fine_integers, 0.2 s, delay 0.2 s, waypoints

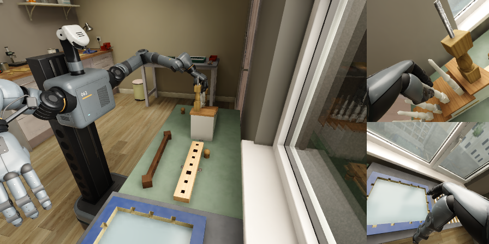R 471 -546 383, 1 0 -100, 91 -42 0, 96, tips 17 -13 122, 29 106 123, 6 107 125, -18 107 121. L 585 413 278, 4 3 -100, -99 -9 -4, 5, tips 17 -34 123, 24 -55 125, 6 -57 125, -14 -43 57. Base. Camera 872 -682 703, -30 81 -50, 94 34 -2
47109,-54633,38263,26497,16866,90,9600,1691,-1275,12192,2906,10599,12348,560,10704,12460,-1798,10686,12106,58491,41275,27789,-22811,20825,-120,538,1721,-3399,12291,2421,-5507,12465,560,-5668,12453,-1353,-4264,5666,0,0,0

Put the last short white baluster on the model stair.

47128,-54625,38268,26496,16866,79,9600,1682,-1266,12195,2905,10593,12350,560,10697,12462,-1797,10676,12109,58247,41607,26324,-22809,20895,-41,0,1796,-4206,12103,2420,-5093,12329,560,-5150,12230,-1341,-4252,5697,33,1,-1
